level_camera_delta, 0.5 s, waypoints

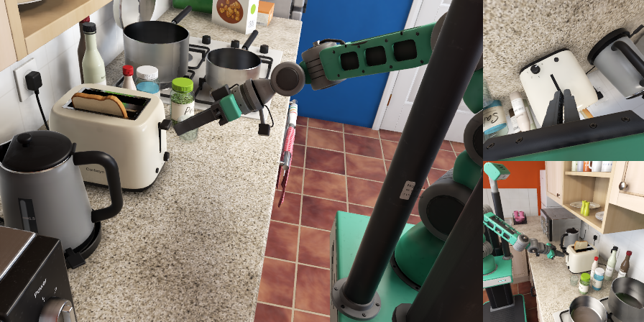R -83 517 827, -85 53 -4, -13 -28 -95, 6. Camera 661, 6 58 81, 99 -10 0

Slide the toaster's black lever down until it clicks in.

R480464506532505502502
